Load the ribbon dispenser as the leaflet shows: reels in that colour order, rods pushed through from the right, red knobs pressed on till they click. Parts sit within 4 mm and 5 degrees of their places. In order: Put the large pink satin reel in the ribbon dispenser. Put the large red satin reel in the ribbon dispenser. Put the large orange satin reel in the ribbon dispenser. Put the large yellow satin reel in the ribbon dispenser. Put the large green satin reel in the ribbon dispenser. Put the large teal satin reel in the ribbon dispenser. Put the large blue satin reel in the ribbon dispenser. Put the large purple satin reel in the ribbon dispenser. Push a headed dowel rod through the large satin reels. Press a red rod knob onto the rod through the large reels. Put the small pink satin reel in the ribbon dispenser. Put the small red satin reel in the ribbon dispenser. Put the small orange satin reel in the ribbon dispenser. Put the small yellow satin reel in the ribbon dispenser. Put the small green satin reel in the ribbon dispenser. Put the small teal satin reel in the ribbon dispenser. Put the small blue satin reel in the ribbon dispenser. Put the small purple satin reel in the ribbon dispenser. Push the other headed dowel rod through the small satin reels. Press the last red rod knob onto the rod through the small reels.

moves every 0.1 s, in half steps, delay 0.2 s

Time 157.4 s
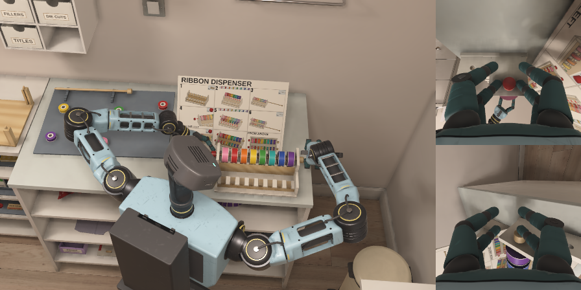C551 R595864535504581559495559420030t519477631i519523631m481523631r481478631e600805428 L498870537564577496506500600031t519524631i519476631m481480633r481523633e390813521

L473500502m500500499r500499499
L468500502501500504500m500501500
Rm500500501 L473500511501500504500r500499500
L482500522r500499500
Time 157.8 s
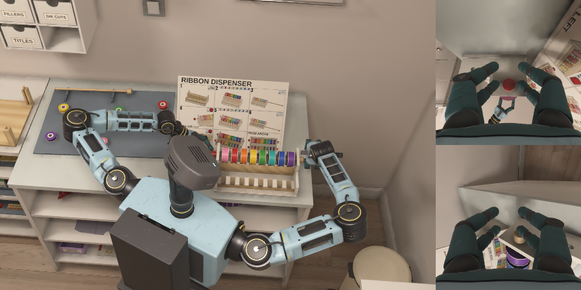C551 R595864536504581559495559420030t519477631i519523631m481523630r481478631e600805428 L496870538564577496506500600030t519523631i519477631m481476631r481525632e388814519

L490498532
L497498534
L505498525
L510498512
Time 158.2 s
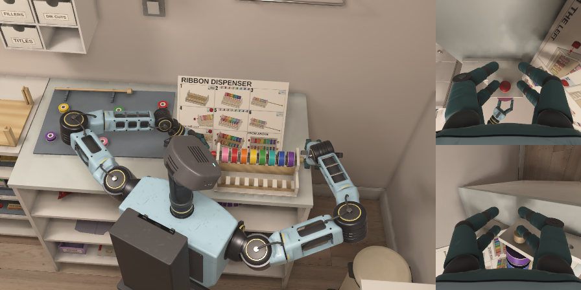C551 R595864535504581559495559420030t519477631i519523631m481523631r481478631e600805428 L493870540562578496506500600030t519523631i519477631m481477631r481523631e387814518

R496498498 L514498504
R493498498 L513498500
R492498499 L514498499
R490498500 L513498497
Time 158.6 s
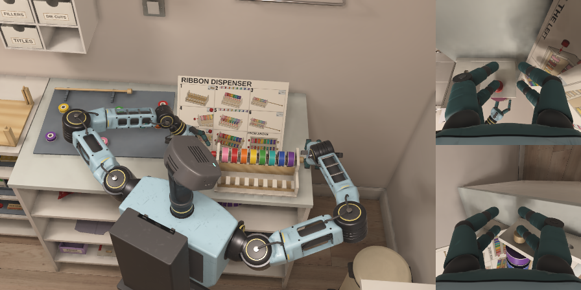C551 R595864535504581559495559420030t519477631i519523631m481522631r481478631e600805428 L494870544562578496506500600030t519523631i519477631m481477631r481523631e389814520

R489498499 L516498497
R487500500 L519498498
R484500500 L519498498500498500500
hold
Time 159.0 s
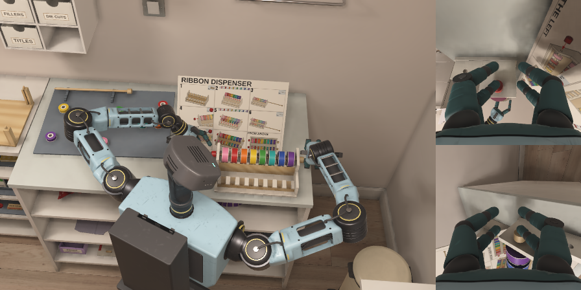C551 R595863535504581559496559419030t519477631i519523631m481523631r481478631e600805428 L495870544562579496506500600030t519523631i519477631m481477631r481523631e390813521

R484498500500500503500 L514498499
L510498500
R490498500 L503498500
R494498499 L494498499m500498502
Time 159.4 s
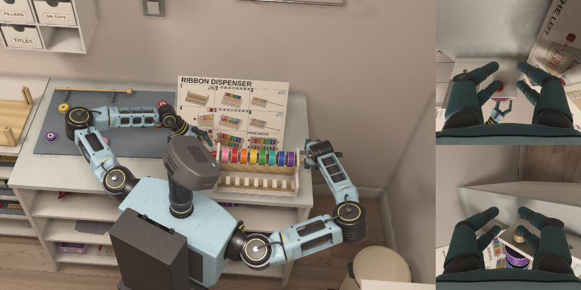C551 R595864535505581559496559419030t519477631i519523631m481523631r481478631e600805428 L496870543561579495508500600030t519523631i519477631m481478630r481523631e391813521

R497498500 L484498500
R502498499 L479500496
L480500485
L484502471m500501500
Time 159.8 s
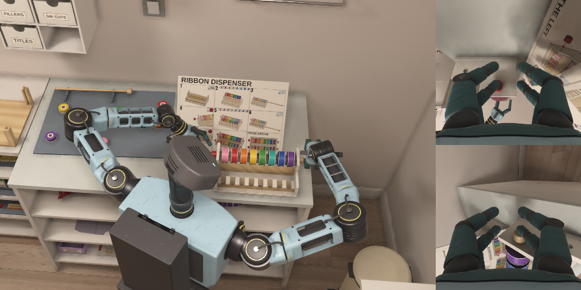C551 R595864535504581559496559419030t519477631i519523631m481523631r481478631e600805428 L495870544562579496507500600030t519523631i519477631m481476631r481523631e390813521

L491502466
L499502467m500501499
L511500476
Rm500500499 L524498485
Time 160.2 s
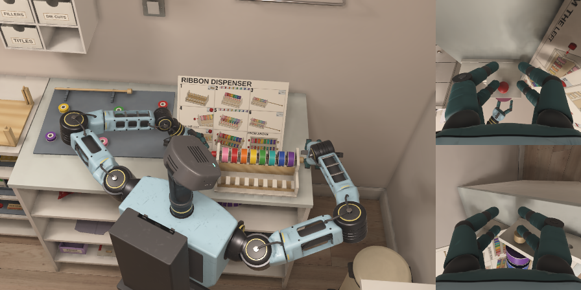C551 R595863535503581559496559419030t519477631i519523631m481523631r481478631e600805428 L492870541562579497506500600030t519523631i519477631m481476632r481523631e387814518

L532498492e532484523
L532498495e535482523
L523498497
L512500496
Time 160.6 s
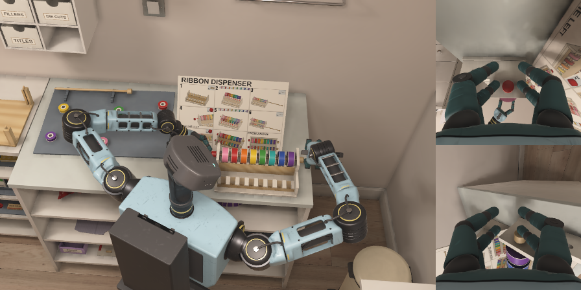C551 R595864535504581559495559419030t519477631i519523631m481523631r481478631e600805428 L496870538562579496506500600030t519523631i519477631m481477631r481523631e389814520

Rm500499500
hold
hold
Rm500499501 Lm500508500r500492500
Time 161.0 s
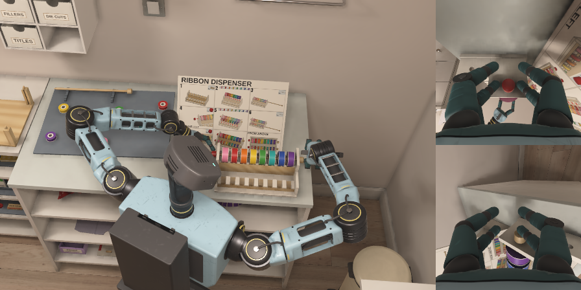C551 R595863535504581559495559419030t519477631i519523631m481523631r481478631e600805428 L498870537562579496506500600030t519523631i519477631m481477631r481523631e391812522

Lm500508501r500491500
Lm500509500r500491500
Lm500509500r500491499
Lm500510499r500489499
Lm500511498r500489498
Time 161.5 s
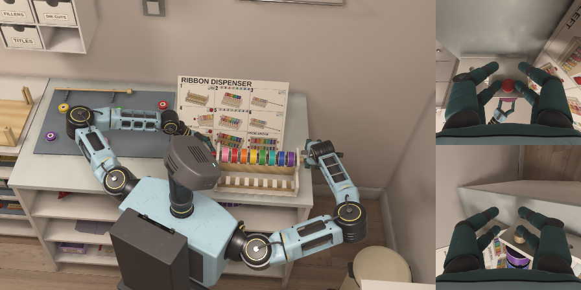C551 R595863535504581559495559419030t519477631i519523631m481522631r481478631e600805428 L498870537562579496506500600030t519523631i519477631m481482632r481518632e391812522

hold
hold
Rm500501499
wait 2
L497500500
hold
L494500499
L494500499
Rm500500501 L494500499
hold
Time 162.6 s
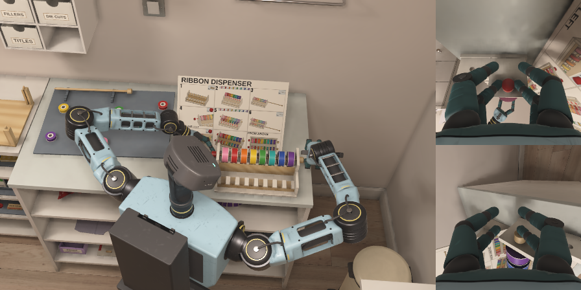C551 R595863535503581559495559419030t519477631i519523631m481523631r481478631e600805428 L498870537562579496506500600030t519523631i519477631m481482633r481517633e391812521

hold
Rt500494500i500506500m500506500r500494500 Lm500508498r500492498
Rt500489500i500510500m500511500r500489500 Lm500503499r500497499
Lt500501500i500499500m500499500r500501500
Lt500504500i500496500m500497500r500503500
Ri500503500 Lt500506500i500494500m500495499r500505499
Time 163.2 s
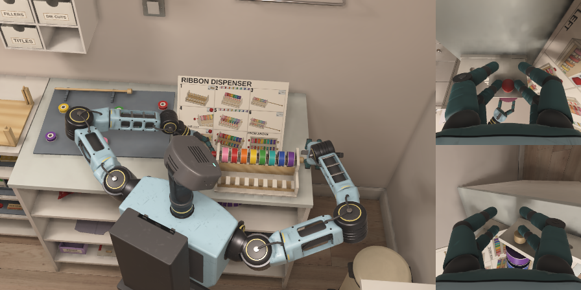C551 R595863535503581559495559419035t519475631i519525631m481525631r481475631e600805428 L498870537562579496506500600030t519523631i519477631m481482634r481518633e391812521

Lt500504500m500488498r500513498
Lt500501500i500499500m500491498r500509498
Lt500499500m500495498r500505498
Lm500500499r500500499
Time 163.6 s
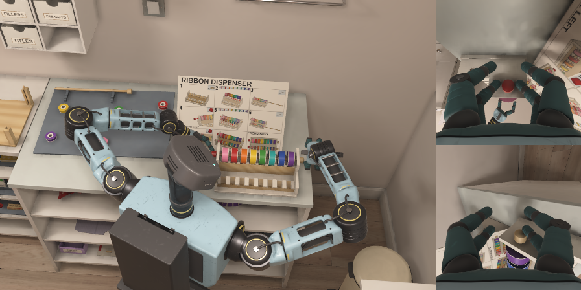C551 R595863535504581559495559419050t519467631i519533631m481533631r481467631e600805428 L497870538562579496506500600039t519528631i519472631m481477633r481523633e390812521

Rm500501499
Lr500499500
Lm500501500
hold
Rm500499501
R500498497 L499498498
R504490492 L492490499
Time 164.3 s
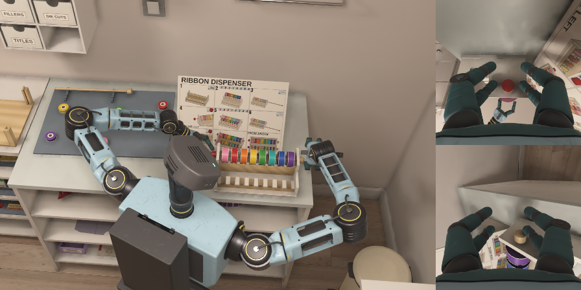C551 R595863535503581559495559419050t519467631i519533631m481534630r481467631e600805428 L497870538562579496506500600038t519527631i519473631m481472631r481527631e390812521

R504478486 L482482500500502500500
R498456478497500505500 L464472503504506502500
R485438476493498511500 L445468506505514503500
R456428481487498519500 L425472512509524508500
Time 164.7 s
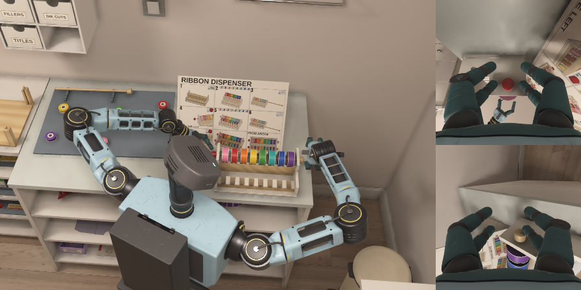C551 R596862534503581559495559419050t519467631i519533631m481533631r481467631e601805427 L496869538562579496506500600038t519527631i519473631m481473631r481527631e389812520

R426432491483496527500 L411480518512534511500
R396446502478496533500 L402488523514540514500
R375464509476494537500 L397494525514544514500
R364478513475494539500 L394496525515546516500
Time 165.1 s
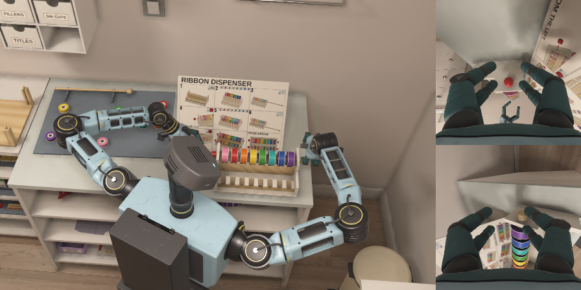C551 R589852532495584554490553416050t519467631i519533631m481533631r481467631e600802425 L485865540558581493519495598038t519527631i519473631m481473631r481527631e383815515

R356488514475494539500e470488571 L392498526515548516500
R354492514475494539500 L391498524517548517500
R351494513475494539500 L392498523517548517500
R352494515476494540500 L392498523517548517500
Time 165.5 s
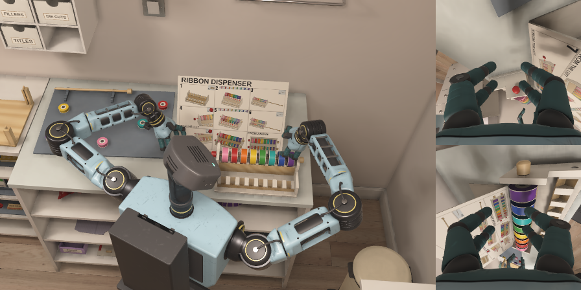C551 R568848534476588542483539409050t519467631i519533631m481533631r481467631e597800434 L468864544549586487542489590038t519527631i519473631m481473631r481527631e378817509

R352494515476494540500 L394498525517548517500
R354496514474494541500 L394498525517548517500
R355496512476494540500 L394498525517548517500
R358496513478496539500 L392498523517546517500
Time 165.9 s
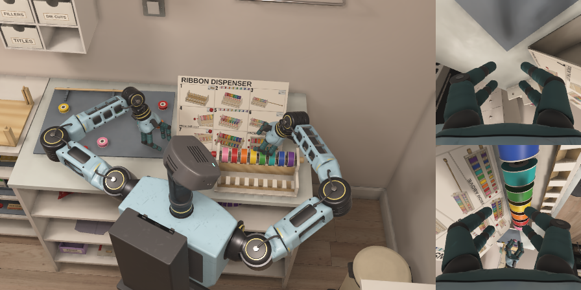C551 R545847536458586529480522405050t519467631i519533631m481533631r481467631e592800445 L451864548538591485564486575038t519527631i519473631m481473631r481527631e375819505

R368496512478496536500 L392498523518546516500
R392496510483496530500 L392498523518546516500
R420496506488498523500 L394498525517548517500e492514484
R453498502e479508522 L395498523517548517500
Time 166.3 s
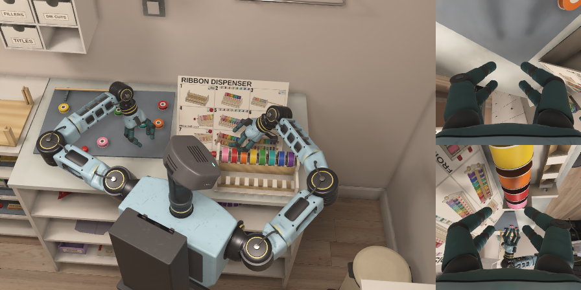C551 R523847538441579517480506402050t519467631i519533631m481533631r481467631e585804456 L434864552527595485582485556038t519527631i519473631m481473631r481527631e372821501

R476498499496500508500 L395496523518548519500e493514482
L394496522518548519500e492514481
L392498523518548519500
R500500497 L394498522517546517500
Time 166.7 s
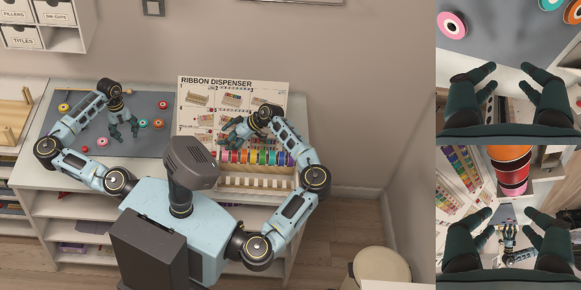C551 R515847539435575513480500402050t519467631i519533631m481533631r481467631e580806461 L420864556517598488593488535038t519527631i519473631m481473631r481527631e370823498

L397500522517544517500
L409506518515540516500
L425514515513534513500
L449518510
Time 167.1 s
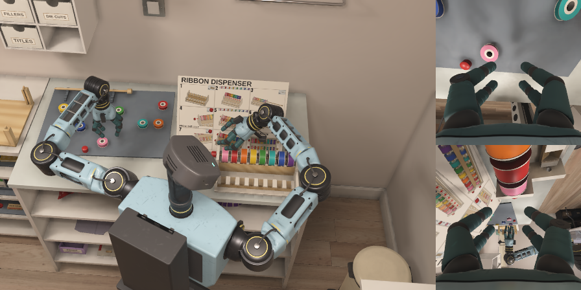C551 R514847539434574513480499402050t519467631i519533631m481533631r481467631e580805461 L401864560506600495600494507038t519527631i519473631m481473631r481527631e369825494

L471518506505514506500
L487512500
hold
L499502498
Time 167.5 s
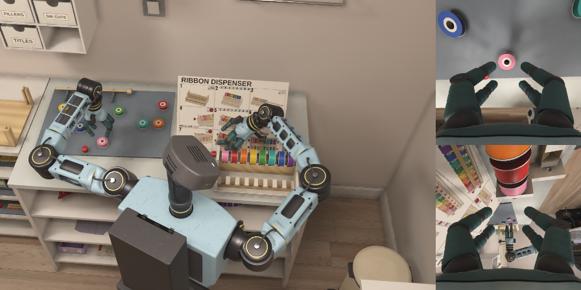C551 R514847539434574513480499402050t519467631i519533631m481533631r481467631e580805461 L393867562501600499600499495038t519527631i519473631m481473631r481527631e368826492

hold
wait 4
R503498497 L502498496
R505498496
hold
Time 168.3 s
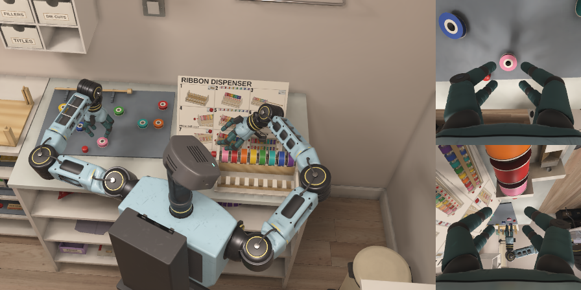C551 R514847539434574513480499402050t519467631i519533631m481533631r481467631e580805461 L393868562500600500600500494038t519527631i519473631m481473631r481527631e368826491

hold
hold
hold
L502510499
L502524499
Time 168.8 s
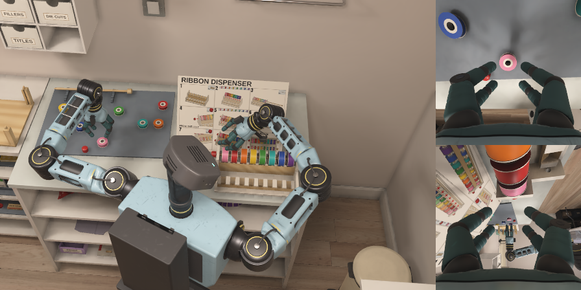C551 R515847539434574513480499402050t519467631i519533631m481533631r481467631e581805460 L393868562500600500600500494038t519527631i519473631m481473631r481527631e368826491

L502542499e499506496
R500500497 L499554498e500512497
L499558498e500512497
L500554497e499506496
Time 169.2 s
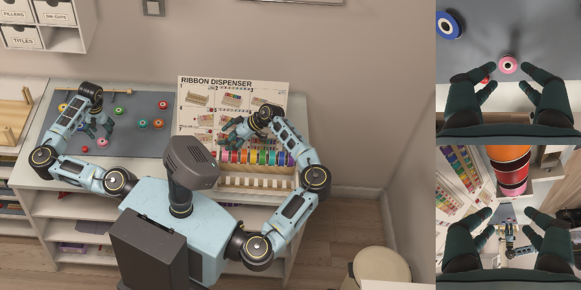C551 R515847539434574513480499402050t519467631i519533631m481533631r481467631e581805460 L393872562500600500600500494038t519527631i519473631m481473631r481527631e368826491

L500546497
L500534497
L500520497
hold
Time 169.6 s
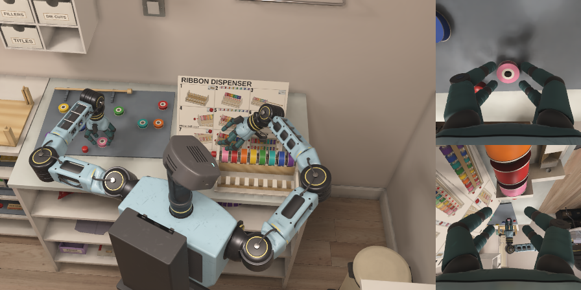C551 R515847539434574513480499402050t519467631i519533631m481533631r481467631e580806460 L393880563500600499600500494038t519527631i519473631m481473631r481527631e368828490

hold
L500500497
hold
hold
Lt500488500i500512500m500512500r500488500
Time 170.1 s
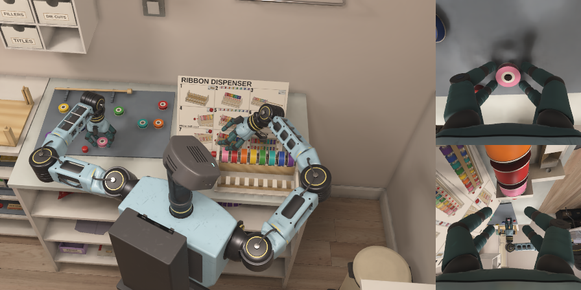C551 R515847539434574513480499402050t519467631i519533631m481533631r481467631e580806460 L393883563500600500600500494038t519527631i519473631m481473631r481527631e367828490

hold
Lt500489500i500512500m500512500r500488500
Lt500497498i500504498m500506498r500495498
Lt500492496i500513495m500515494r500486494
Lt500486493i500521490m500523489r500478490
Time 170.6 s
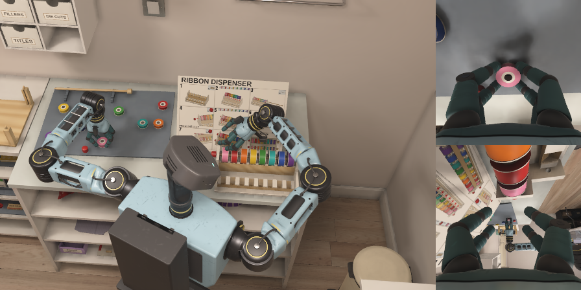C551 R515847539434574513480499402050t519467631i519533631m481533631r481467631e580806461 L393883563500600500600500494022t519519632i519480632m481479632r481520632e367828490

R493498498 L502492499
R479500499 L502480499
R453500499 L509462495500500497500
R422502502 L519442492501500492500t499488496r500479491
